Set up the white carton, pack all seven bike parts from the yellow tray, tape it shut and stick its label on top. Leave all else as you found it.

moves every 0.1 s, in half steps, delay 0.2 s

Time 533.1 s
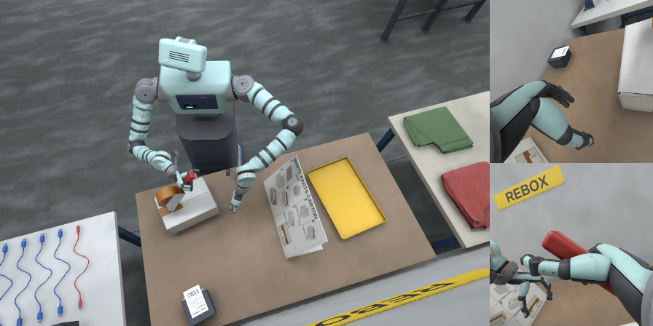C564 R438791362594532488497474403012t574509584i516532559m504534558e349821431 L481819352489598516525487596060t513497604i517424606m504425605e545757417

R487500495511500481500e496508511
R496502499511500481500e506512513
R502504501508500484500
R511506504
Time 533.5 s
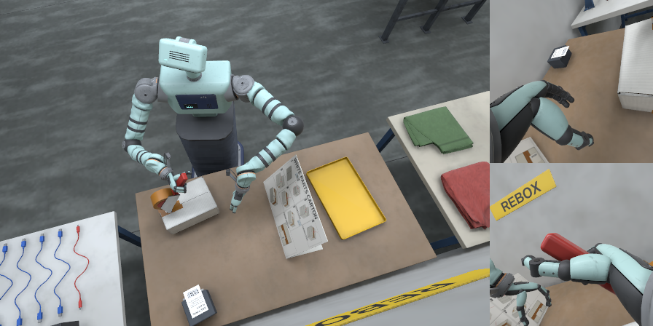C564 R435789360596526490496478402011t573509585i516531560m504534558e346820431 L481819353489598516525488596060t513497604i517424606m504425605e545757417

R522510510503500491500
R532512516503500492500
R541514522502500494500
R547520524503500499500
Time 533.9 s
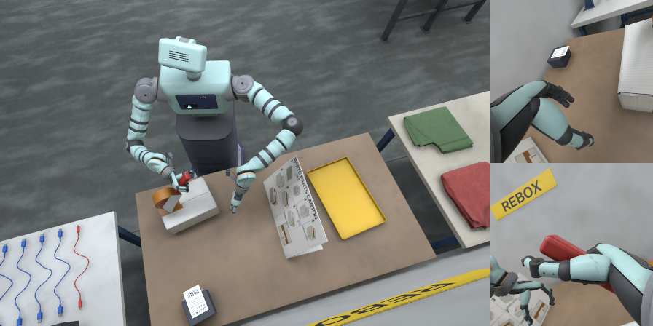C564 R439790362596526490496478403011t572509585i516531560m503534558e350822432 L480819352489598516525487596060t513497604i517424606m504425605e545757417

R549522523503500499500
R547520522501500496500
R544516520502500494500
R534512517503500492500
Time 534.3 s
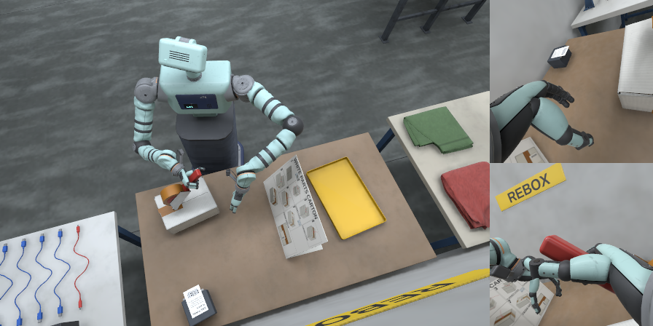C564 R449794367594533489498474403012t572509585i516531560m503534558e359826432 L481819352489598516525487596060t513497604i517424606m504425605e545757417

R525510513503500491500
R514508509
hold
R499504502507498488500
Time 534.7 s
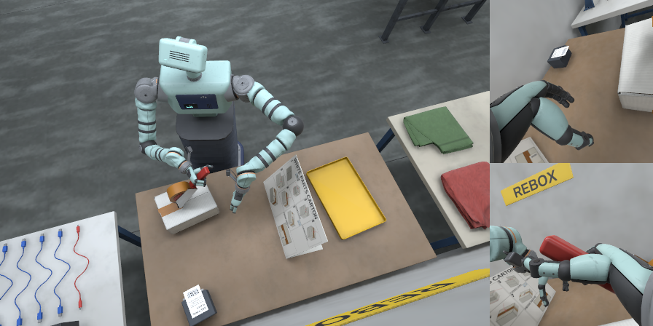C564 R455796370593536488499473404012t572509585i516531560m503534558e364828433 L481819352489598516525487596060t513497604i517424606m504425605e545757417

hold
hold
R528516510502500494500 L501484496504514495500
R554526522498500499500e544522519 L497468490509528488500
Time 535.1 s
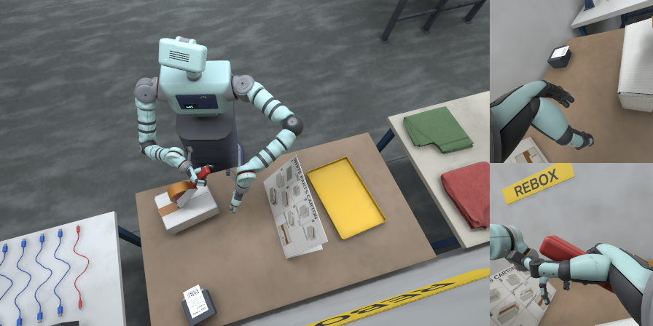C564 R455796370593536489500473404012t572509585i516531560m503534558e364828433 L481819352489598516525488596060t513497604i517424606m504425605e545757417

R561522525501500498500e541514511 L470458484509534486500
R561518525503500497500e530504498 L436454478509532488500
R560516527502500494500e525498495 L412454474509530488500
R558514528503500492500e524496492 L401462474509530488500
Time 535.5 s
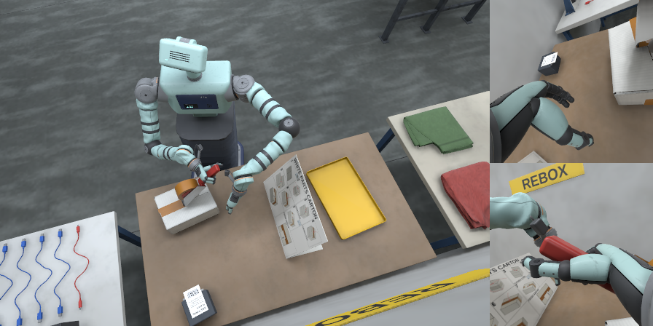C564 R467800375589544488502469405011t572509585i516531560m503534558e372828432 L475811349502597523545478587060t513497604i517424606m504425605e536754410

R558514528503500492500e525494490 L398480481506526489500
R560514529502498494500e534500500 L399502490505520493500
R562514529502500494500e546510515 L406530501501512496500
R560516529502500494500e547514522 L417554512
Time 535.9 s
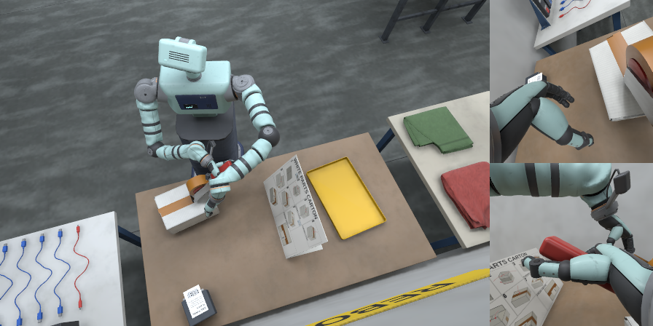C564 R480803381587547487504466406011t572509585i516531560m503534558e379826428 L453807344515595528559469574060t513497604i517424606m504425605e513754400

R554522526501500496500e541512522 L424568516
R547528524500500500500e535510520 L427572518
R541530522499500502500e530506517 L440576518
R538532518499500502500e521500506 L456576516
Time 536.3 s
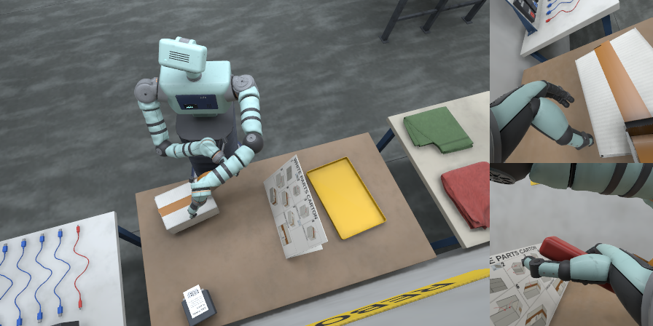C564 R492808386583553485507463407011t572509585i516531560m503534558e389826430 L435821347516595528561468573060t513497604i517424606m504425605e499761398

R538534518499500504500e517492495 L475562514
R536534518499500502500e514490492 L491546512
R522522510501500496500e505496498 L500524506
Re497504503 Lm500498501
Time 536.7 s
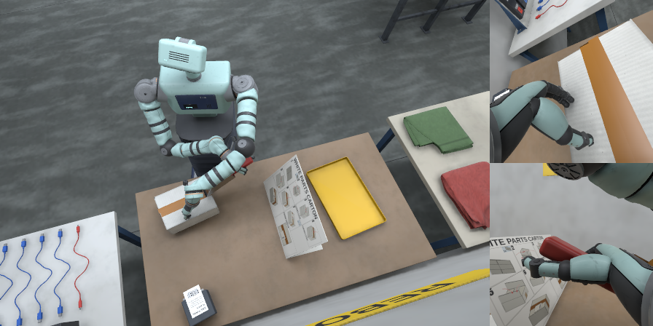C564 R499815390577562482511460409011t572509585i516531560m503534558e394823428 L429834349515595527560469574059t513497604i517426605m504426605e493769398

Li501499500
Li501499500m500498501
R500504496
R501508498502502494500e492498493 Li502497500m500496501
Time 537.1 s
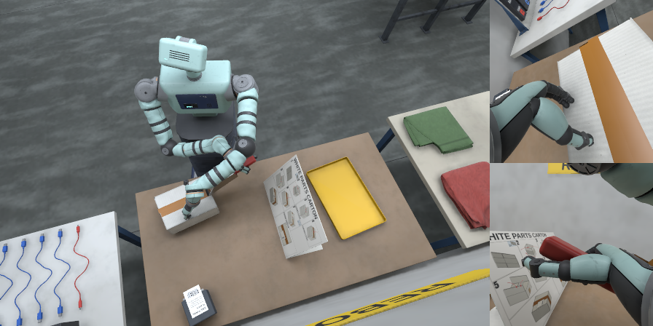C564 R501816391576563482512459410011t572509585i516531560m503534558e394823428 L429835349514596525561471574058t513497604i517426605m504426605e494769398

R501510498497502503500e493484478
R501512498494502511500e496478475
R498512499489504517500e501476475 Li502496500m500495501
R494510498488506521500e507472475
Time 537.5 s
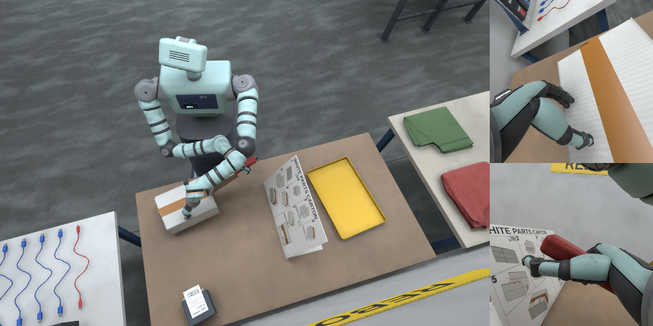C564 R501818391570568478515456411010t573510585i516531560m503534558e395819424 L429835349514596525561471574058t513497604i517426605m504427605e494769398

R494506498489508524500e511470476 Lm499494501
R494504498488508526500e515468478
R494504500488506527500e517468478 Li502495500m499493501
R496500500489506530500e522466480
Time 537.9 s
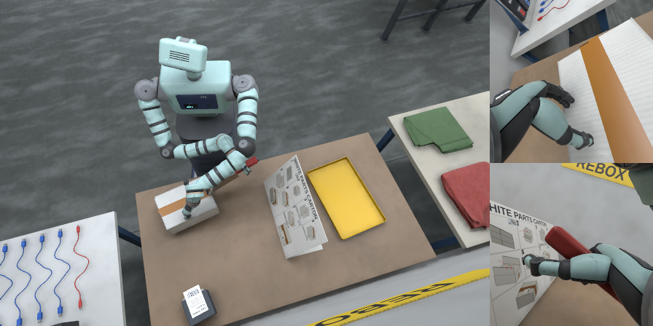C564 R500821390555577467519450415011t573511585i517532558m504534558e398812418 L429835349514596525561471574059t513497604i517426605m504426605e494769398

R505502504489506530500e533462485 Li502495500m499493501
R535524520490504526500e558454494 Lm498492501
R559548530492502523500e581448507 Li502494500
R541560522492500521500e565456509
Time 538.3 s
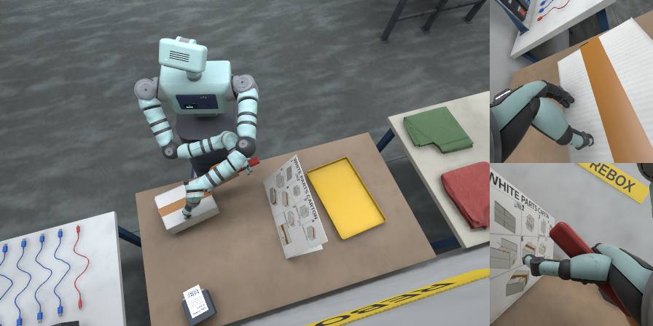C564 R503825391538582459525447419011t573511585i517533558m504535558e406804416 L429835349514596525561471574059t513497604i517426605m504426605e494769398

R511560506494500517500e536478507 Lm498491502
R496536500498500512500e515492506
R496508500
hold
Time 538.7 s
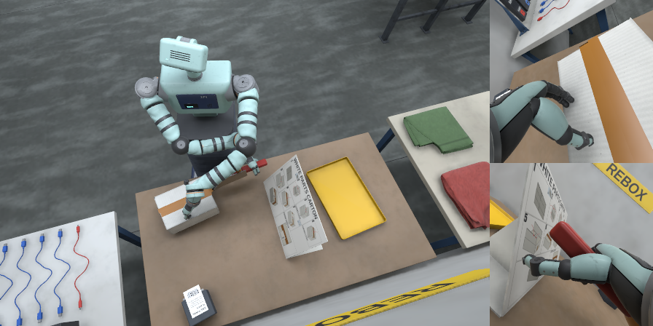C564 R508837394530584454530446421011t573511585i517533558m504535559e415799418 L429834349514596525561471574060t513497604i518424606m503425605e494769398

hold
R499494502502494501500 Lm500490501
R501492503502488494500
R499490502504486489500
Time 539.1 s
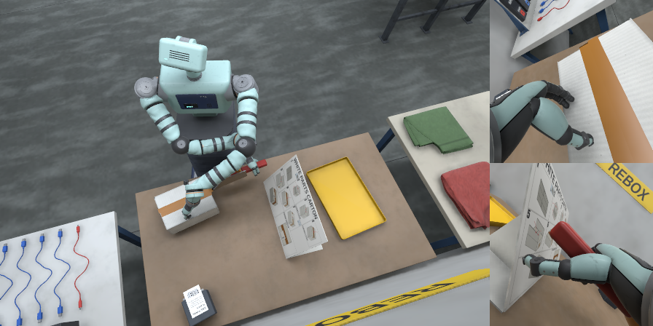C564 R508837394531584455532447422011t573511585i517533558m504535559e415799417 L429834349514596525561472574061t513497604i519423605m503426606e494769398

R497490501507488486500 Lm500489500
R488494498505494491500 Li500498499
R477496492
R474498488498500506500e482492485
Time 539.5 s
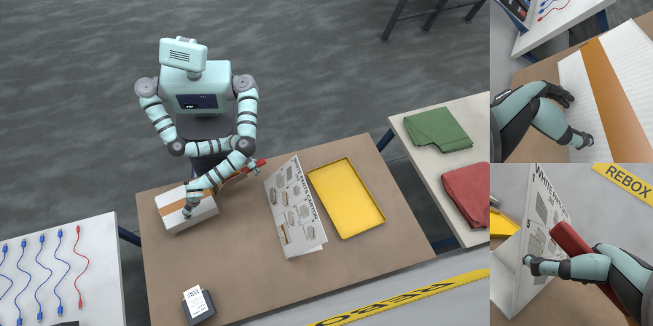C564 R508836395543582461532446422011t573511585i517533558m504535559e410798414 L429834349514596525561472574061t513497604i519423605m503426605e494769398

R473500488497500509500e486490486 Li499499500m500488501
R471494487495500513500e484488486 Lm501488501
R469486486494500515500e482484485 Li499500501
R467480486494500515500e480484484 Lm501488501
